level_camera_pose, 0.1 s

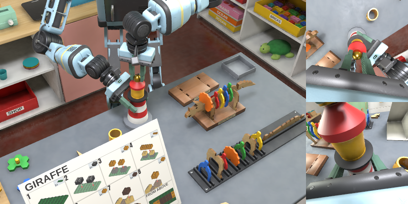R -30 968 997, 76 43 -48, -54 0 -84, 63. L -36 842 1002, 0 100 0, -96 0 28, 25. Base. Camera 1064, 1 69 72, 100 -2 0
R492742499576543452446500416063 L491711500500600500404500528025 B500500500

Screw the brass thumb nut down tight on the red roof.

R492742499576543452446500416055 L491711500499600500426499567000
